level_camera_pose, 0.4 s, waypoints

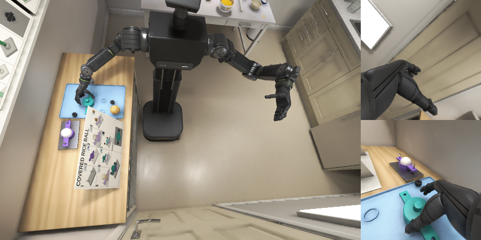R -472 1107 561, 28 88 -39, -81 0 -58, 81, tips 12 -9 104, 20 87 105, 5 87 105, -9 33 56, -18 33 50. L 467 558 307, -85 2 -52, -51 -19 84, 81, tips 13 10 103, 18 -89 104, 3 -89 105, -11 -90 102, -24 -88 86. Base. Camera 1161, 14 92 38, 99 -15 0
R382777390528588461419500442081t500500500i500500500m500500500r500500500l500500500 L617640327415502448449481584081t500500500i500500500m500500500r500500500l500500500 B500500500

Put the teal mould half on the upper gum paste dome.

R382782390528588462419500442081t500500501i500500501r501500500l501500500
